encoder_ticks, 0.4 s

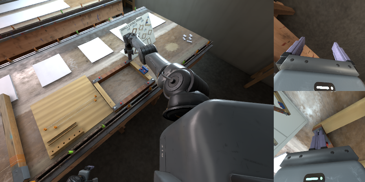R joints 36 55 41 15 -27 -76 -67, 329 -833 846, 0 0 -100, -48 88 0, 3. L joints 9 -2 -15 77 -8 -86 22, 463 128 693, 0 0 -100, 0 100 0, 94. Torso joints 447. Base. Head -83 60. Camera 168 -66 1563, 6 -49 -87, -99 -12 0
2462,2679,2519,2220,1743,1180,1286,3,2145,2029,1881,2927,1961,1071,2302,94,447,0,0,2048,1102,2734

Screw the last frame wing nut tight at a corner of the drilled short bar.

2426,2637,2580,2300,1839,1133,1544,4,2145,2029,1881,2924,1962,1073,2302,94,448,0,0,2048,1102,2734
